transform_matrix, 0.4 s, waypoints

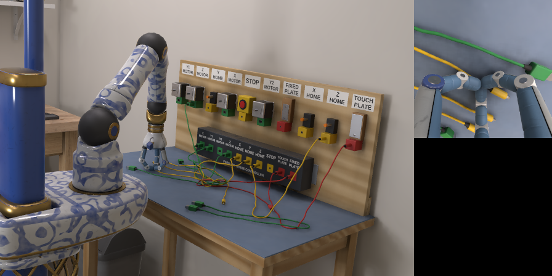R 466 278 2, 0 -1 -100, -20 98 -1, 2, tips 0 -13 129, 8 1 133, -6 0 133. Base. Camera -689 -1252 582, 66 71 -23, 74 -67 7
matrix: -0.980 -0.197 -0.005 0.466 -0.197 0.980 -0.006 0.278 0.006 -0.005 -1.000 0.002; gripper: 0.002; thumb: 0.000 -0.013 0.129; index: 0.008 0.001 0.133; middle: -0.006 0.000 0.133
base: 0.000 0.000 0.000

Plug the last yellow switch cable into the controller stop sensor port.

matrix: -0.980 -0.197 -0.005 0.466 -0.197 0.980 -0.004 0.277 0.005 -0.003 -1.000 0.025; gripper: 0.000; thumb: 0.000 -0.010 0.129; index: -0.004 -0.003 0.125; middle: 0.005 -0.003 0.125
